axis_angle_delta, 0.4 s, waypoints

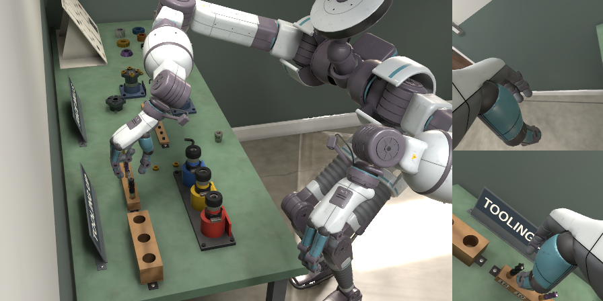R 854 -32 946, 6 0 -100, 99 -11 6, 23, tips 21 27 153, 22 87 155, 9 54 92. L 661 530 1035, 0 1 -100, -95 -31 0, 62, tips 21 -17 154, 34 -99 155, 9 -99 155. Camera 1293 1104 1851, -45 -69 -57, -85 53 4

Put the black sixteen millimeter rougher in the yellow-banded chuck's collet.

right position: 0.0 -0.1 -3.2; gripper: 1.5; thumb: 0.0 0.7 0.0; index: 0.1 -0.8 0.0; middle: 0.0 0.0 0.1
left position: 0.0 0.0 0.0; gripper: 6.2; thumb: 0.0 0.1 0.0; index: 0.0 0.0 0.0; middle: 0.0 0.0 0.0
